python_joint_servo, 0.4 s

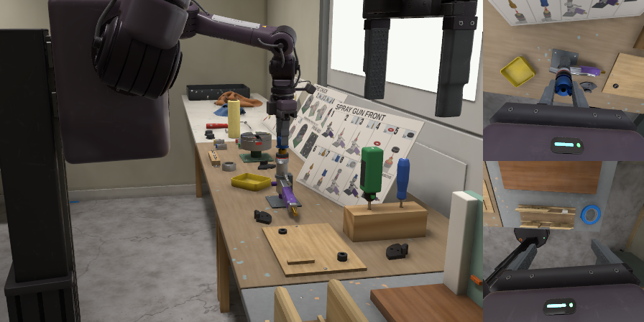R joints 159 -3 105 105 52 63 155, 304 -529 442, 0 0 -100, 0 -100 0, 110. L joints 113 53 -124 84 -76 15 116, 529 372 193, 0 0 -100, -5 -100 0, 31. Torso joints 818. Base. Camera 7 -950 505, 28 93 -26, 96 -29 -1
right.servo_j([2.775, -0.052, 1.838, 1.824, 0.911, 1.098, 2.711])
right.gripper.move(0.110)
left.servo_j([1.979, 0.921, -2.170, 1.459, -1.327, 0.267, 2.019])
left.gripper.move(0.031)
torso.move(0.818)
base.move(0.000, 0.000, 0.000)

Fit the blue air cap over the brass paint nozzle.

left.servo_j([1.971, 0.921, -2.168, 1.461, -1.323, 0.263, 2.030])
left.gripper.move(0.025)
